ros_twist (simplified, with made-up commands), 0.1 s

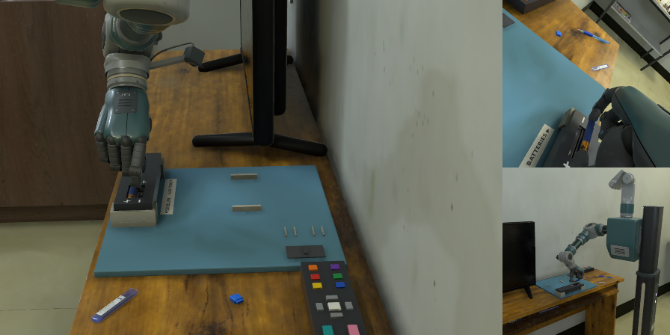R 391 -27 62, 0 0 -100, -26 -97 0, 25, tips 16 20 106, 17 74 107, 7 45 65, -10 41 58, -21 41 52. Base. Camera 253 -1047 516, 27 88 -39, 95 -30 -1

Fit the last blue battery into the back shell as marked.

twist: {linear: {x: 0.000, y: -0.001, z: -0.008}, angular: {x: 0.00, y: 0.00, z: 0.00}}
gripper: {position: 0.010}
thumb: {thumb_x: 0.000, thumb_y: 0.000, thumb_z: 0.000}
index: {index_x: 0.000, index_y: 0.000, index_z: 0.000}
middle: {middle_x: 0.000, middle_y: 0.000, middle_z: 0.000}
ring: {ring_x: 0.000, ring_y: 0.000, ring_z: 0.000}
little: {little_x: 0.000, little_y: 0.000, little_z: 0.000}
cmd_vel: {linear: {x: 0.000, y: 0.000}, angular: {z: 0.00}}
